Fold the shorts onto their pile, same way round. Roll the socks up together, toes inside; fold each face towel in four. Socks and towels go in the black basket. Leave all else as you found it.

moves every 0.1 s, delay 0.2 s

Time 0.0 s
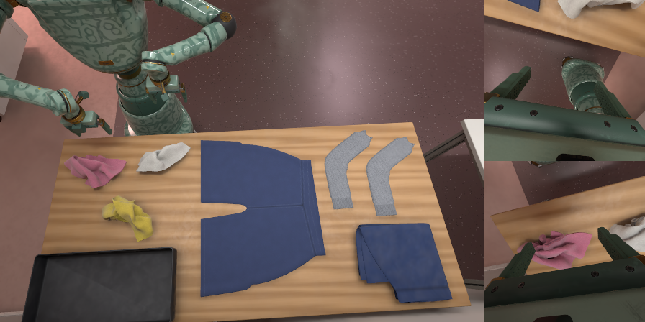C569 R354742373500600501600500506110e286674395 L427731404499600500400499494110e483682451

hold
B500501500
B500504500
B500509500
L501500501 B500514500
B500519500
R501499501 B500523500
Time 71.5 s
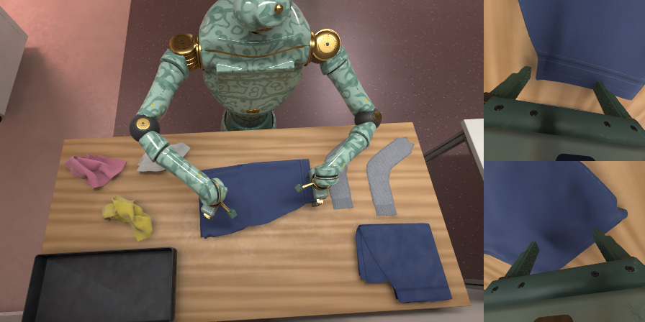C569 R476763304500600500453500412095e423690351 L570772322500600500491500600110e617722378

R512499496500511500500 L498485500500497500500
R509499497499508500500 L498489501500498500500
R504499498499504500500 L499494501
hold
hold
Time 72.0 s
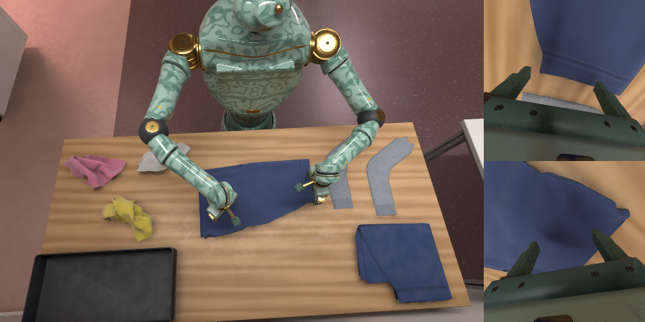C569 R483762301500600500434500425092e430691349 L569765322500600500485500599110e617717376

hold
R504500500500502500497 L494498503500496500500
R509500498500505500500 L488497507500491500494
R513500497499508500500 L482496511500487500500
R515500496498510499500 L479496513500484500496
R516500496498512499500 L476496514500482500500
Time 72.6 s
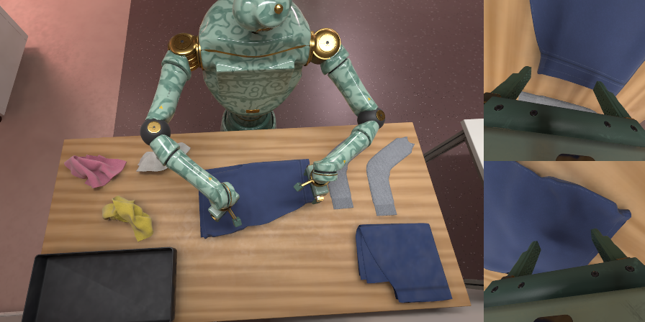C569 R485762300500600500431500428089e432691348 L566764323500600500479500598104e617716375

R516500496499512500500 L475497513500482500496e491500493
R515501496499511500497 L475498513500482500500
R515501497498511499500 L475498513500482501496
R514501497498511499500 L475498513500482501500
R513501497498511500500 L475499512500482500497
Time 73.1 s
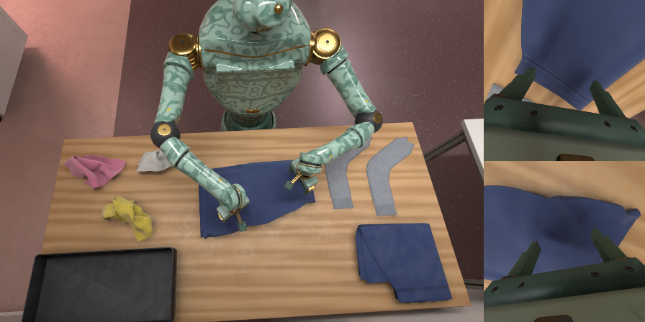C569 R493763298500600498418499443086e440693347 L554763330501600500449501586096e613715372

R513501497498511500500 L475499511501482500500
R512501498498510499500 L474499511500482500500
R511502498499509499497 L474500511500482500500
R510502498499508499500 L474501510500482500497
R511502498499508499500 L474503510500482500500
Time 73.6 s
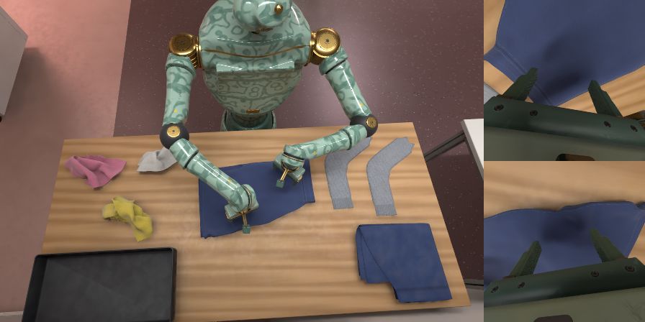C569 R500763297500600495409498459086e447694346 L542762336500600500426500567089e607713366

R510503498498508499500 L474503510500482501500e481502493
R510503499498508499500 L473504510500482501500e480504493
R509504499499508499500 L474505509500483500496
R509505499499508499500 L473506509500482500500
R509504498498508500497 L473507509500482500500
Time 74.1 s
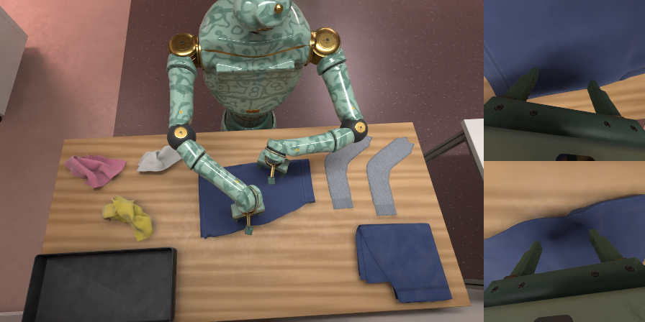C569 R506765295501600492403499476083e452696346 L527764342500600500406500535086e597712362

R508504499498508500500 L473507509500482500500
R507505500499507499500 L474507507499483500500
R505504500499506499500 L478506506499486501500
R503503500499504500500 L485504504500491501497
R502501500 L493502503500495501497
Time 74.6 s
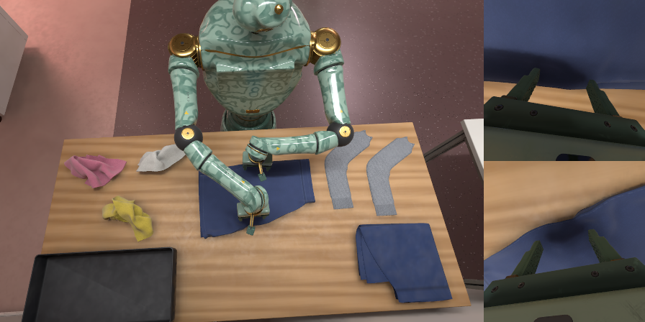C569 R511768295501600490400500490080e457699347 L512768346501600500400501502082e584712358

hold
hold
hold
hold
hold
hold
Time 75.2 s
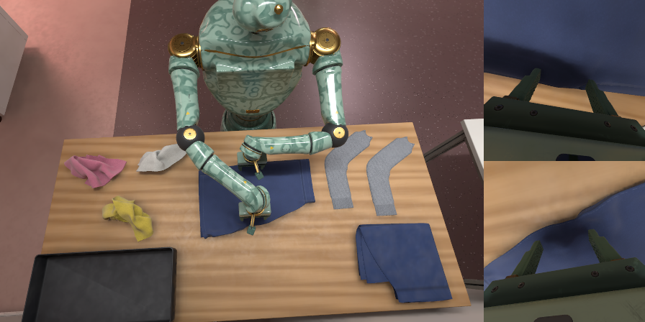C569 R511769294500599490400500494080e458699347 L508769347500600500400500493079e581713358

hold
R500499501
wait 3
R500502501 L500502500
R500505502 L500506499
R500508502 L501509499e499509504
R500510501 L501510499e499510504
R501511501 L501511499e499509503
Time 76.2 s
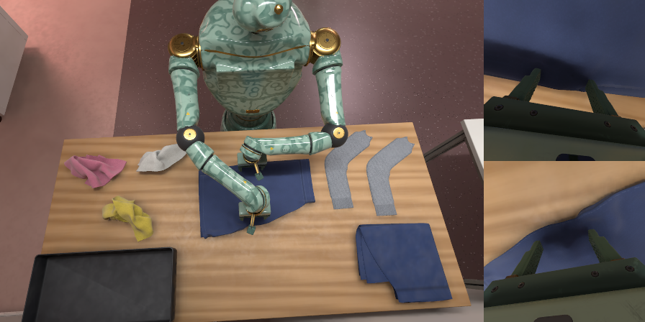C569 R512770295500599490400500494080e458700347 L508771346500600500400500494079e581714358

R501512502 L500510500e499508503
R500509501 L500507501
R500505500 L500504501
R500503500 L500503501
hold
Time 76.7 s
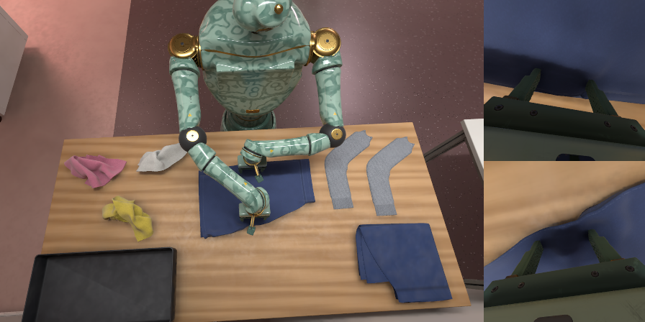C569 R512776295500599489400500494080e459703348 L509775346500600500400500494079e581718360

hold
R500502500500500500490 L500503501500500499490
L500503501500500499490
hold
hold
R500502501500500500490 L500503500501500500490
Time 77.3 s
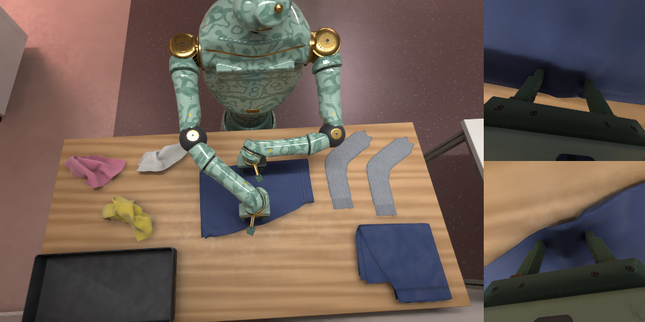C569 R512776295501599489400500494070e459703348 L508775346500600499400500494069e580718360

R500502501500500500490 L500503500501500500490
L501503500500500500503
hold
R500502501500500500490 L501503501500500500490
R500502501500500500490
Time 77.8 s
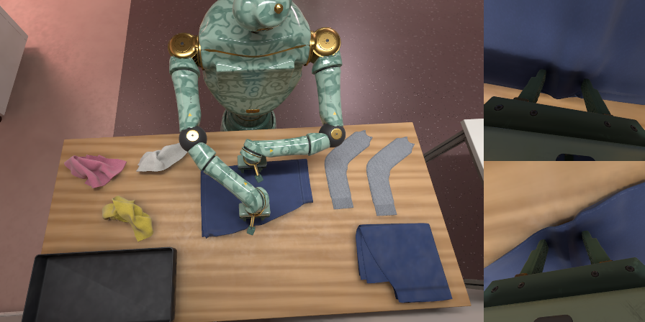C569 R512776295501599489400500494060e459703348 L508775346500600500400500494063e580718360

R499502500500500500503
hold
R500502501501500500490 L500503500500500499490
L500503500500500499490
R500502500500500500500
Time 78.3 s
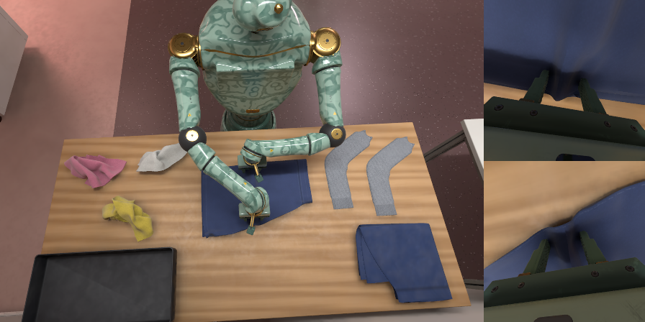C569 R512776295501599489400500494051e459703348 L509775346500600500400500494043e581718360

hold
R500502501500500500490 L501504501501500500490
R500502501500500500490 L501504501501500500490
hold
hold
R500502500500500500490 L500504500500500500490
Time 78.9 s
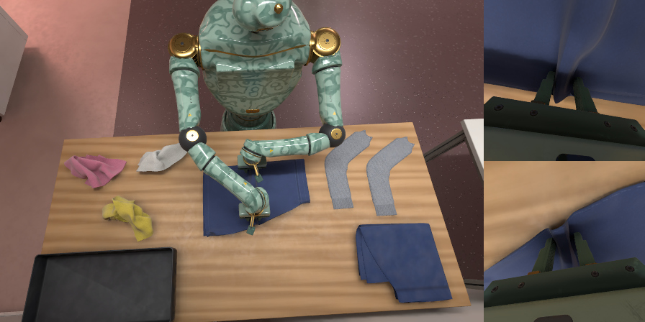C569 R512776295501599489400500494034e459703348 L508775346500600500400500494034e580718360

R500502500500500500490 L500504500500500500490
hold
L501504501
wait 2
R500500500500500500503 L500500500500500500500
L500500500500500500503
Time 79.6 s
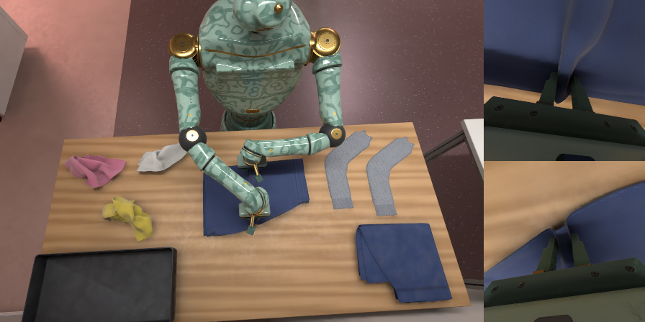C569 R512776295501599489400500494024e459703348 L508775346500600500400500494024e580718360

hold
hold
hold
R500502500500500500490 L500502501500500500490
R500503501501500500490 L501504501501499500490
R500503501501500500490 L501504501501499500490
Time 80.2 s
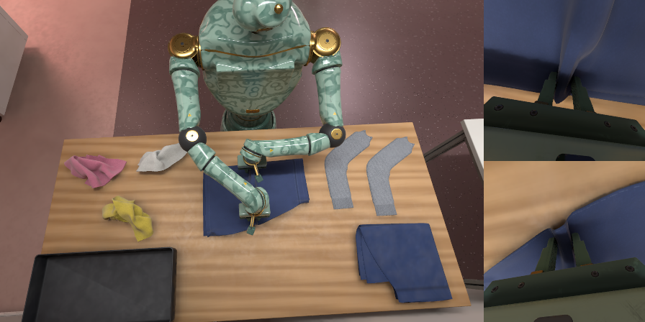C569 R512776295501599489400500494027e459703348 L508775346500600500400500494027e580718360

R499503500500500500494 L501504501500500499494
hold
R499503500 L500504500501500500500
hold
R499503501500500501493 L500504501500500500493
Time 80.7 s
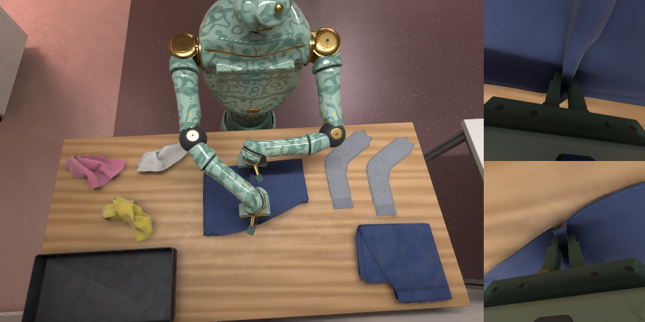C569 R512776295501599489400501494014e459704348 L509775346500600499400500494013e580718360

R499503500500500501493 L500504501500500500494
hold
hold
R499503500500500500495 L500504501501500500495
hold
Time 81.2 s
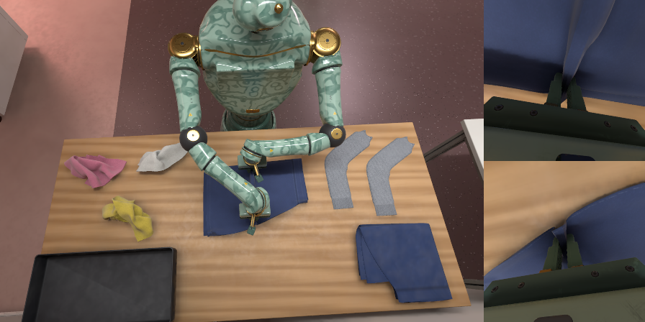C569 R512776295501599489400500494010e460704348 L509775346500600500400500494011e580718360

hold
R499504501 L500504501500500500500
hold
hold
R499504500
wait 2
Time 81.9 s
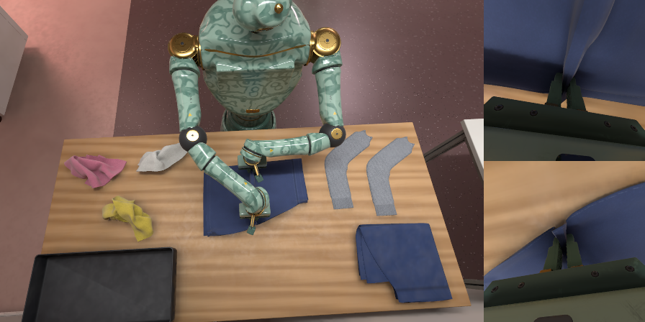C569 R512776295501599489400500494010e459704348 L509775346500600500400500494010e580718360

R499496500 L500496501
R499486500 L499487500
R499475500 L499476500
R500467501 L499467501
R500463501 L500463501
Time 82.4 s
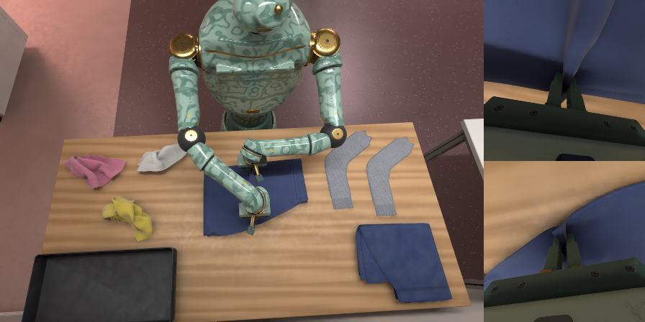C569 R512772295501599489400500494009e458702348 L509772346500600500400500494010e581716359

R500463501 L500464501
R500464501 L500465500e500477494
R500464501 L499464500e500477495
R500464500 L499464500
R500464500 L500464501
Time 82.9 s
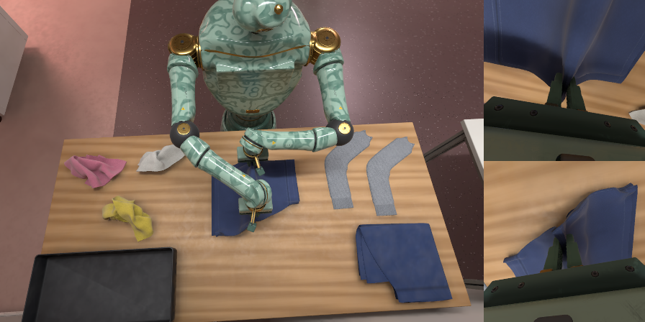C569 R512753295501599489400500494009e455691346 L509753346500600500400500494010e581703355

R500464501 L500464501
R500464501 L500464500
R500464501 L499465500e499475500
R500464501 L499464501e499476501
R500464500 L500464501
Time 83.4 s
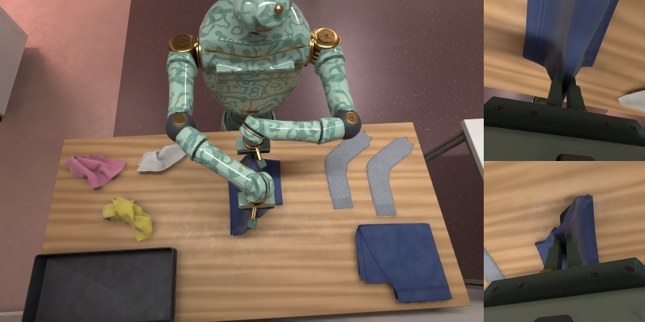C569 R512734295501599489400500494009e454680346 L509734346500600500400500494010e581687353

R500465501 L500464500500500500500
R500465501 L500464500
R500465500 L499465500
R500472501 L499472501e498481504
R500480501 L500480501e498490502
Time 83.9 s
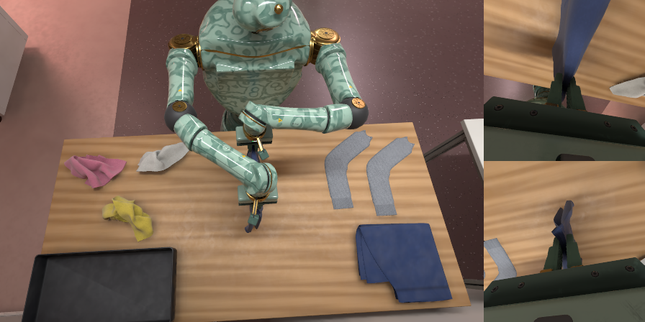C569 R512715295501599489400500493009e457668348 L509715346500600500400500494010e580673355

R500490500 L500490500e500496501
R500497500 L500496500e501497501
hold
hold
hold
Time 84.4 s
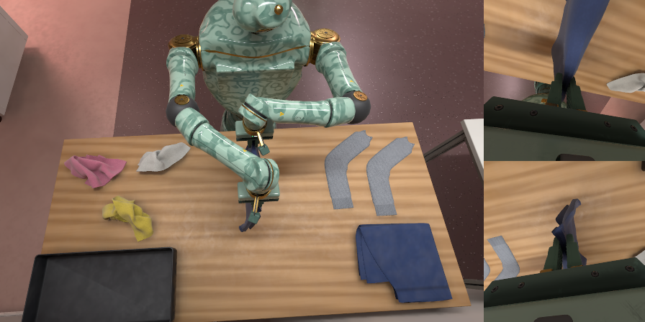C569 R512708295501599489400500493009e459664350 L509708346500600500400500494010e579667356

hold
hold
hold
hold
hold
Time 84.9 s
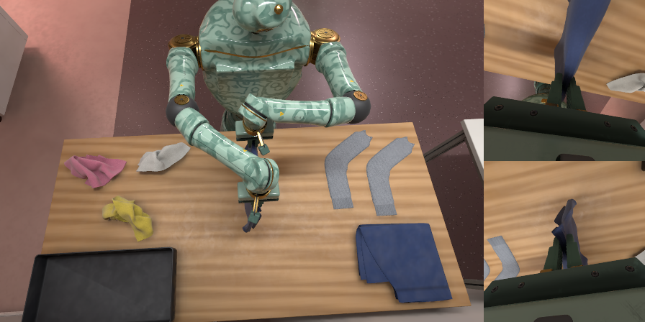C569 R512708295501599489400500493009e459664350 L509708346500600500400500494010e579667356

hold
hold
hold
hold
hold
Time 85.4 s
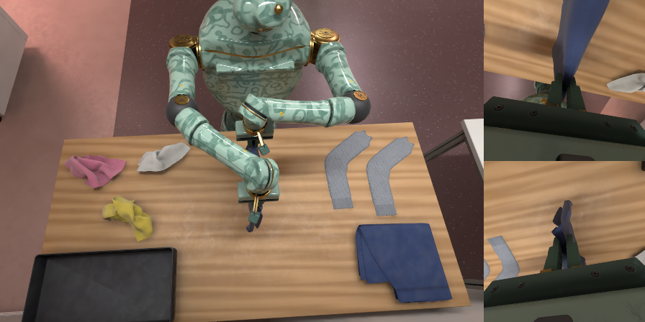C569 R512708295501599489400500493009e459664350 L509708346500600500400500494010e579667356

hold
R499499499499503499500 L505499499499503500500
R498499497498506499500 L510499497497506500500
R497498495496509498500 L515499495495510499500
R496498494495511497500 L518498494494512498500
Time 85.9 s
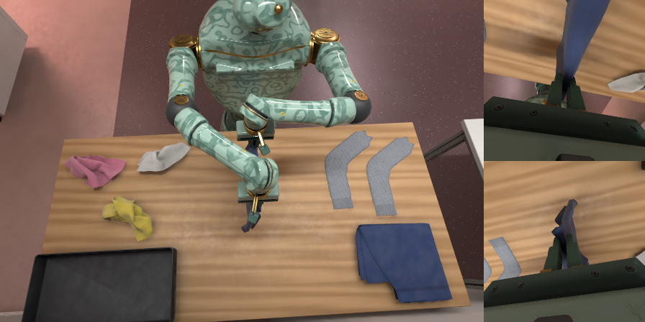C569 R511708294501599488400501496009e458664350 L510708345500600499400500497010e580667356

R495498494495512497500 L519498492494513498500
R495499494495512497500 L519499491494513498500
R496499495495512497500 L519499491494513498500
R497498496495512497500 L518498491494513498500e514512501
R496498497495512497500 L518498491494513498500e515511502
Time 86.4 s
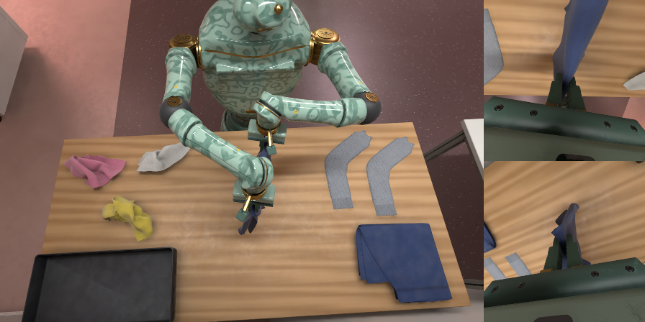C569 R509708291503598480402506517009e454664349 L519708341502599488402504519010e588670357

R496498498495512497500 L518499490494513497500e516509503
R497498499495511496500 L518498490494513496500e514509503
R497498499495511495500 L518498489494513496500
R496498499495512495500 L518498488494512496500
R496499499495512495500 L518499487494512496500e515504505
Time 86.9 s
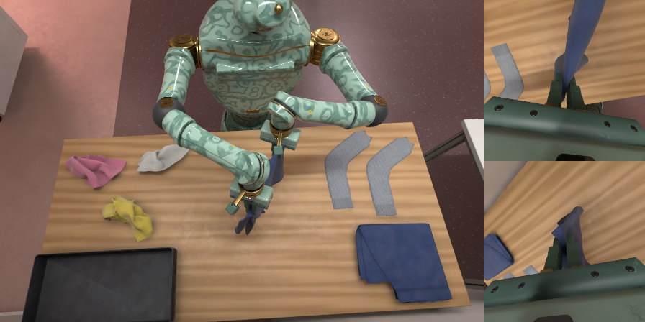C569 R508708289504595470408515537007e449665349 L529707335502597477410511541009e596675358

R498499499495511495500 L518498487494512496500
R498498499495511495500 L517498487494513496500
R499498500495511495500 L516498487494513495500
R499499500495511495500 L516499486494512495500
R499498500495511494500 L516499486494511495500e510508505
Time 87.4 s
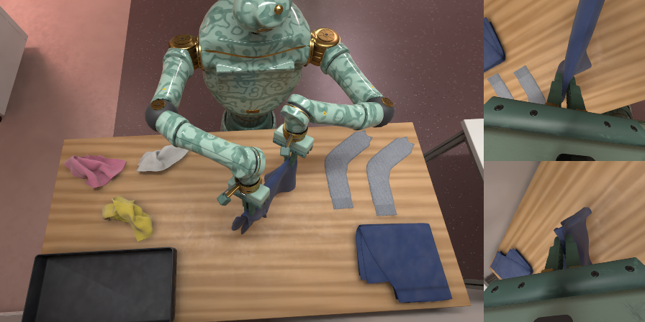C569 R506707288505592461420527554007e443667349 L539707328502594467423523559009e603680360

R500498501496511493500 L516499485494511494500e510508505
R500498502496511493500 L515498485493512493500
R500499503495510494500 L515499484494512494500
R500499503495510494500 L515498484494512494500e506514504
R500498503495511493500e494508499 L514498484494511494500e507511504
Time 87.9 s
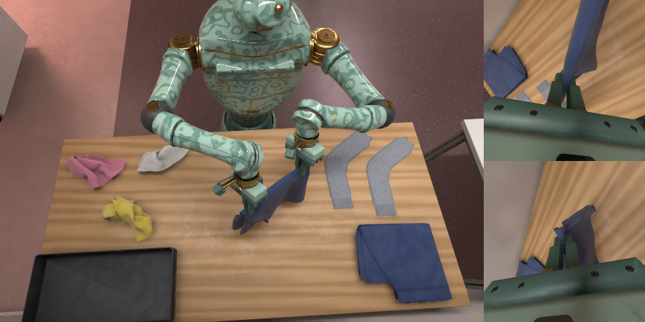C569 R506707289507588454435539565007e440669349 L546707320504590457439536570009e608686362

R500498503496511492500 L513498484493511493500e506512504
R500499503496510492500 L512499483494511493500e503516503
R501498503496510492500 L512498482494511492500e499518502
R502499504496510492500 L512498482494511491500
R503499504496510492500 L511498482493510492500
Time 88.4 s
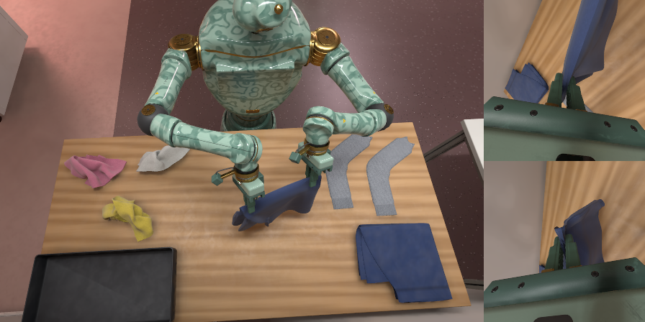C569 R507706290508583445454552572007e436672349 L553707311503585447460549577009e611694364

R504498504496510492500e499501500 L511498482493510492500
R505498505496509492500e498496501 L511499482494510491500
R505498505496509492500e500493501 L510499483494510492500
R504498504496507493500e500494501 L507498486495508494500
R503499504497505495500e500495501 L505498490496505495500
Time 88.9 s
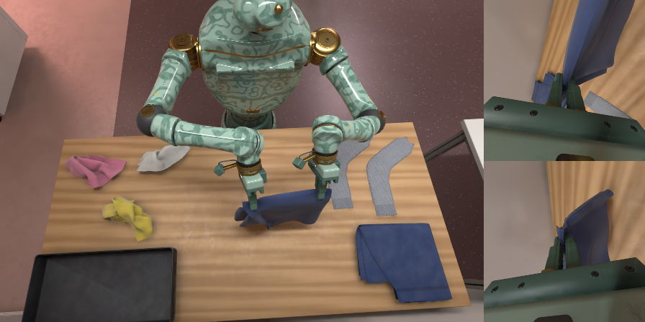C569 R509706292510577438476563574006e435674349 L559706301505578438484562577009e609704365

R501499502 L502498495
R500499502500501499500
L500499501500500500500
hold
L500499501
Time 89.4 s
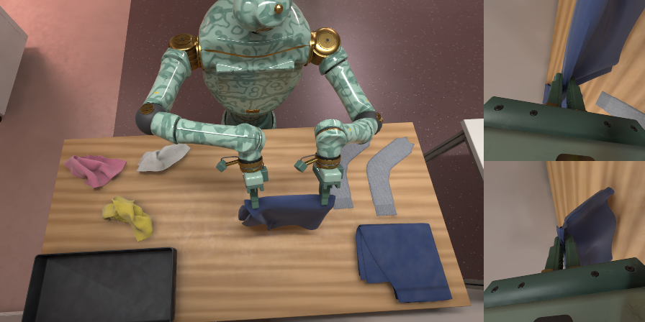C569 R510706293510574434487567573006e435672349 L561706296504574433495567574009e608707365

hold
hold
B501503500
B502510500
B503519500
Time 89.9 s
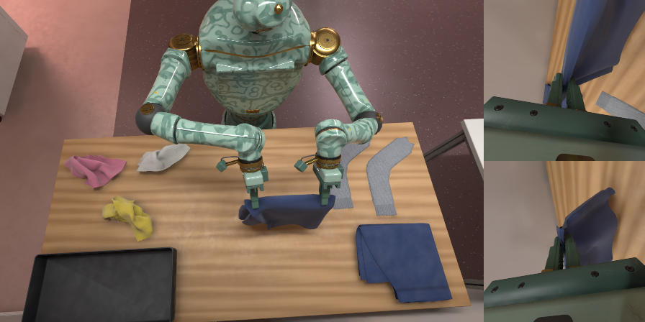C569 R510706293510574434487567573006e435672349 L561706296504575433496567574009e608707365

B504528500
B505536500
B506543500
B508550500
B509556501
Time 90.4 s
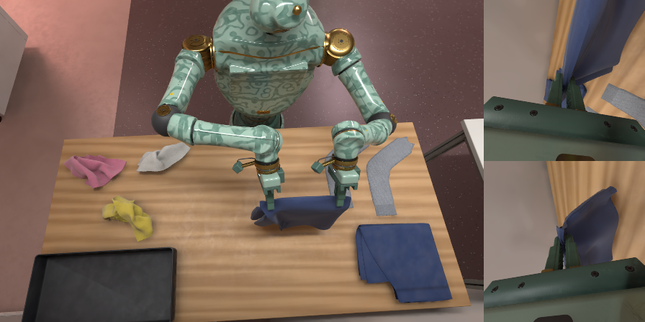C569 R524706292511574434487567573006e447672348 L575706295504575433496567574009e620707364

R501499500 B509561501
B510564500
B510566500
B511569501
B511569501
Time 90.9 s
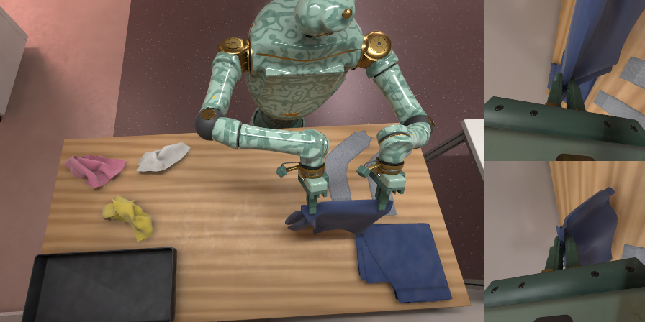C569 R556706288510574434487567573006e477672345 L607706292504574433496567574009e651707361

B510567500
B510566500
B510562500
B509557501
B508552501
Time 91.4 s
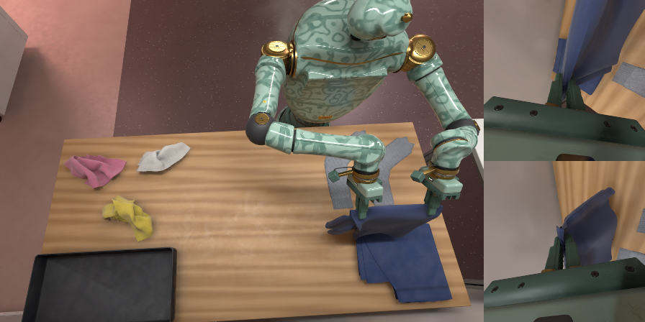C569 R593706285511574434487567573006e514672341 L644706288504575433495567574009e687707358

B507546500
B506538500
B504530500
B503522500
B502513500
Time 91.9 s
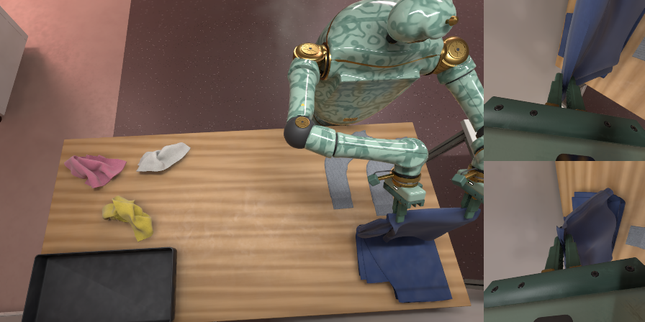C569 R618706282510574434487567573006e541672338 L669706286504575434495567574009e714707356

hold
hold
hold
hold
hold
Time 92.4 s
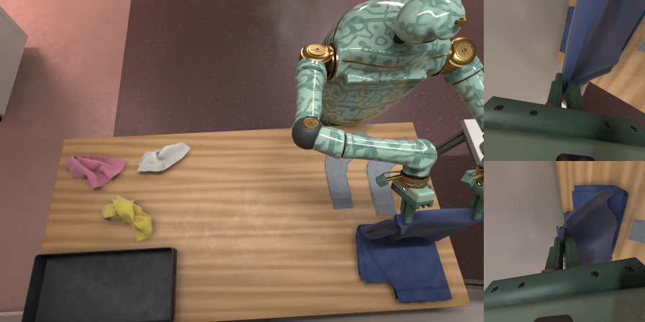C569 R622706282511574434487567573006e547672338 L673706285505575434495567574009e720707355

hold
hold
R500499501 L500499501
hold
hold
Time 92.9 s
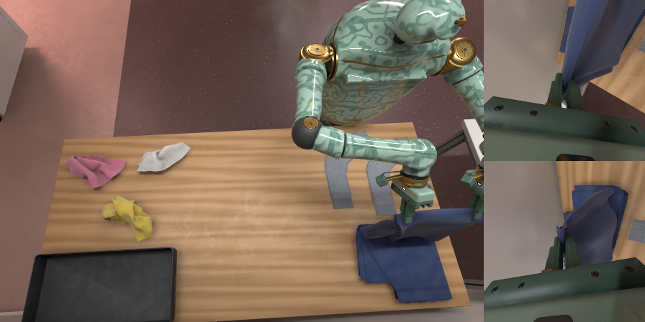C569 R622706282511574434487567573006e547672338 L673706285505575434495567574009e720707355

hold
hold
hold
hold
hold
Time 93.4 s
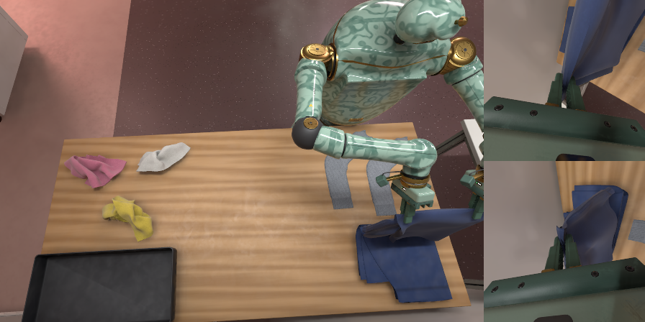C569 R623706282511574434487567573006e547672338 L673706285505575434495567574009e720707355

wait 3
R500499495498500500500 L500499495498500500500
R500498489497500500500 L501499488497500500500
R500499482496500499500e504500499 L502499482495500499500
R501498477494500499500e503498500 L501498478494500499500
R501498476493500499500e505500499 L502498476493500499500
R501497476493500499500 L502498475492500499500
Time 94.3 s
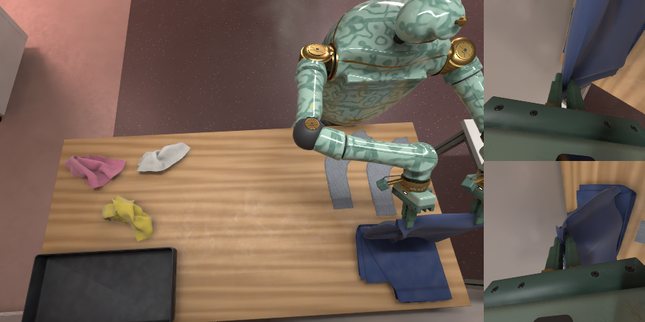C569 R623706277511572431487569571006e548672338 L673706281505572431495569572009e718708354

R501498476493500499500 L502498475492500500500
R501498476493501498500e507504498 L502498475493500500500
R501498476493501498500e507500499 L502498476493501499500
R501498476493500499500e507502499 L502498476492501499500
R501498476493500499500 L502499476492500499500
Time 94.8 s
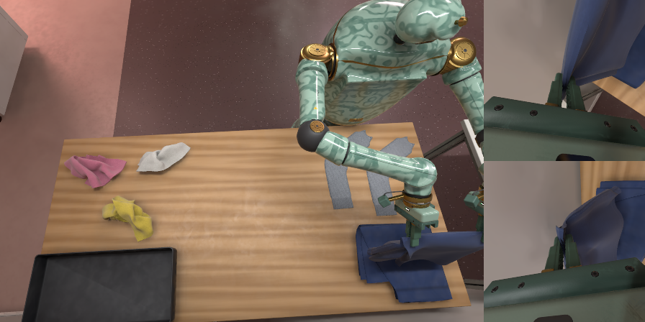C569 R624706264511564424489577563006e551674337 L674706267505564423495577564009e715710353

R501499475492500499500 L502499476492500499500
R501499475491500499500 L502499475491500499500
R500499476491500498500 L502499476490500500500
R501500476490500498500 L502500476490500500500
R501501476490500499500 L502501476490500499500
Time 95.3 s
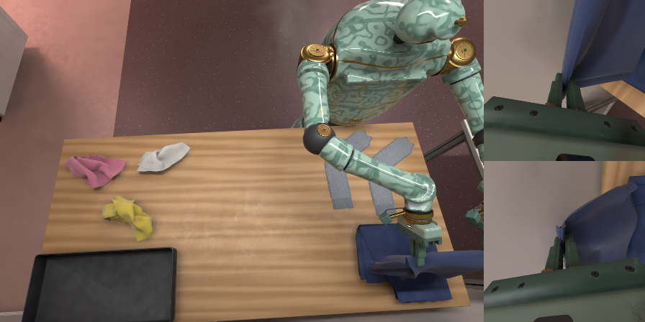C569 R624706251512553416490585552006e556677336 L675706254505553416497585553009e712709352

R501500476491500499500 L502500476490500499500
R501501476491500498500e514510500 L502500476490500499500
R501502476490500498500e517506500 L503500477491500499500
R500501476491500499500e519504501 L502500477491500500500
R501501476492500499500e524507502 L502501477492499500500
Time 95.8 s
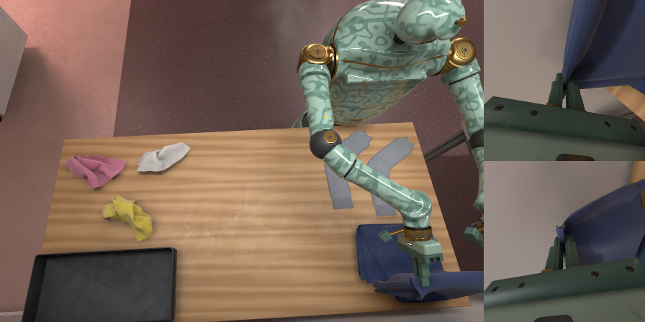C569 R625707237514539409492592539006e563684335 L676707240505539408498592539007e708709350

R501501477494500499500 L502501478493499500500
R500501482495500499500 L502500483495500499500
R499500488 L502500488496500499500
R499499495498500500500 L501499495
R499499499
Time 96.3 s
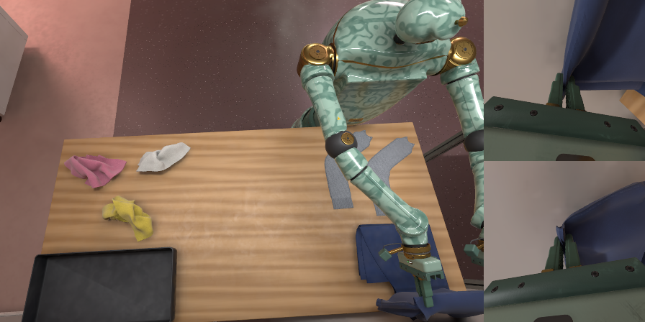C569 R626708225514528405494596527006e576688336 L676708228506528404498596528007e701706347

hold
hold
hold
hold
hold
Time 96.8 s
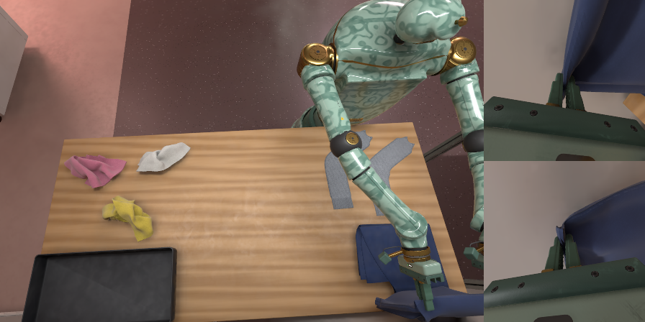C569 R626708223515526405494596526006e579689337 L676708227506526404499597526007e699706347

hold
hold
hold
hold
hold
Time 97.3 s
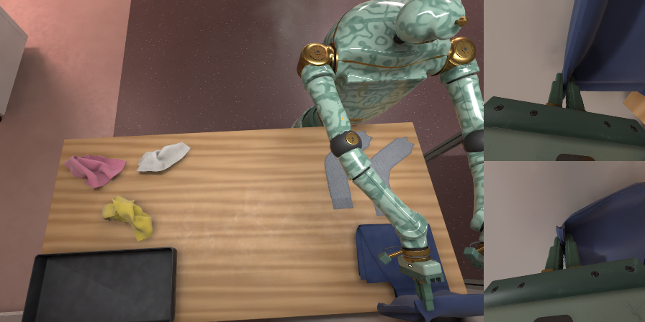C569 R626708223515526405494596526006e579689337 L676708226506526404499597526007e699706347

hold
hold
hold
hold
hold
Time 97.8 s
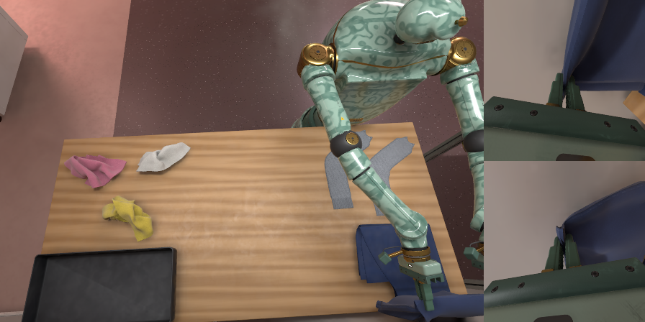C569 R626708223515526405494596526006e579689337 L676708226506526404499597526007e699706347

hold
hold
hold
hold
hold
